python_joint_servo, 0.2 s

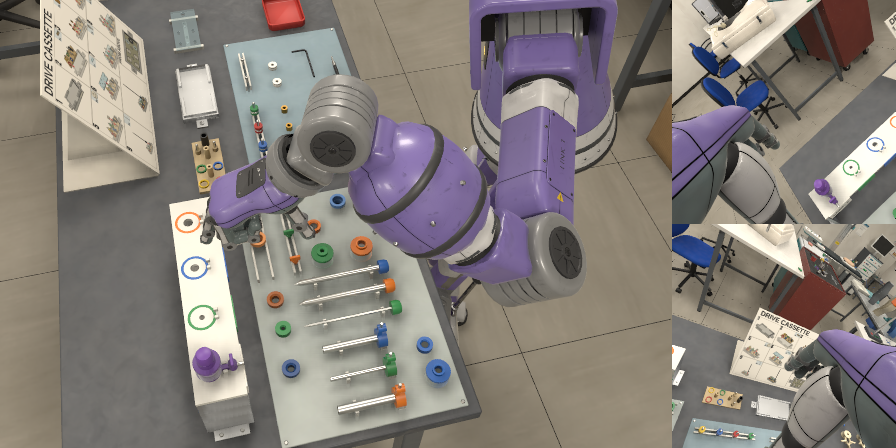R joints 119 24 -78 123 -100 103 -84, 355 3 479, 0 0 -100, 100 0 0, 96, tips 15 -12 123, 21 106 124, 4 106 125, -13 107 122. L joints -1 76 50 108 78 -99 13, 333 494 456, -5 -1 -100, -99 -14 5, 72, tips 15 12 123, 15 -106 124, 6 -44 75, -10 -40 66. Torso joints 532. Base. Camera 191 944 1141, 6 -57 -82, -99 -11 0
right.servo_j([2.082, 0.425, -1.354, 2.149, -1.746, 1.792, -1.468])
right.gripper.move(0.096)
right.move_thumb(0.015, -0.012, 0.123)
right.move_index(0.021, 0.106, 0.124)
right.move_middle(0.004, 0.106, 0.125)
right.move_ring(-0.013, 0.107, 0.122)
left.servo_j([-0.016, 1.326, 0.880, 1.877, 1.355, -1.726, 0.229])
left.gripper.move(0.072)
left.move_thumb(0.015, 0.012, 0.123)
left.move_index(0.015, -0.106, 0.124)
left.move_middle(0.006, -0.044, 0.075)
left.move_ring(-0.010, -0.040, 0.066)
torso.move(0.532)
base.move(0.000, 0.000, 0.000)

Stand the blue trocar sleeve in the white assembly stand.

left.servo_j([-0.049, 1.234, 0.787, 1.929, 1.167, -1.707, 0.369])
left.move_middle(0.006, -0.043, 0.075)
